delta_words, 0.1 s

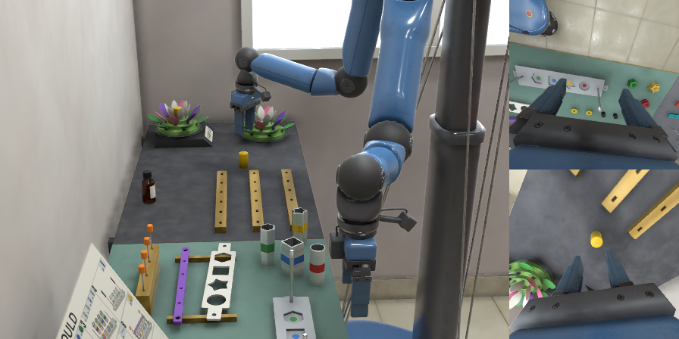R -43 776 2098, -6 100 4, -59 0 -81, 42. L 166 700 1052, 0 100 0, 2 0 -100, 94. Base. Camera 1729, -1 40 92, 100 1 0

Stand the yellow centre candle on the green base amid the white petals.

R left 4 down 24 near 6 ccw 15 tipleft 1 L right 0 B500500500
